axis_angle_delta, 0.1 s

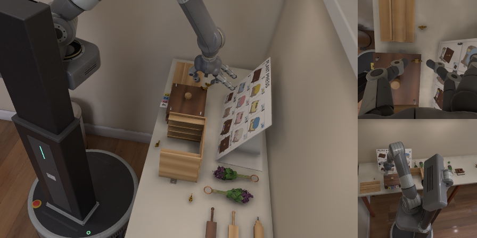R 419 -446 144, 34 7 -94, 30 -95 4, 46, tips 0 -36 176, 30 124 157, 0 34 178, -30 122 159. Base. Camera -655 -749 1006, 65 25 -71, 43 -90 9

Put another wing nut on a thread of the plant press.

position: 0.3 0.0 3.6; rotation: 0.02 0.01 1.00 0.5; gripper: 4.6; thumb: 0.0 0.0 0.0; index: 0.0 0.1 -0.1; middle: 0.0 0.0 -0.1; ring: 0.0 0.3 -0.3
base: 0.0 0.0 0.0
